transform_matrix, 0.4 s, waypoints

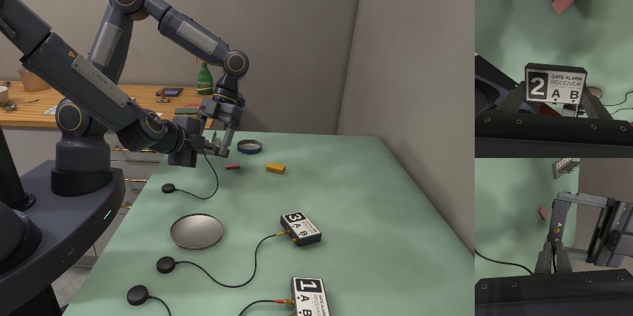R 425 175 120, 37 78 -50, -2 54 84, 8. L 412 217 106, -21 -45 -87, 90 -43 0, 84. Camera 640 -515 467, -18 87 -46, 98 21 1
right matrix: -0.930 -0.021 0.367 0.425 0.297 0.545 0.784 0.175 -0.216 0.838 -0.500 0.120; gripper: 0.008
left matrix: 0.368 0.905 -0.214 0.412 0.784 -0.426 -0.452 0.217 -0.500 -0.001 -0.866 0.106; gripper: 0.084

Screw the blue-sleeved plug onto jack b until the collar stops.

right matrix: -0.603 0.708 0.368 0.425 0.612 0.114 0.783 0.174 0.512 0.697 -0.502 0.119; gripper: 0.000
left matrix: 0.370 0.904 -0.214 0.412 0.785 -0.428 -0.449 0.216 -0.498 -0.002 -0.867 0.107; gripper: 0.072
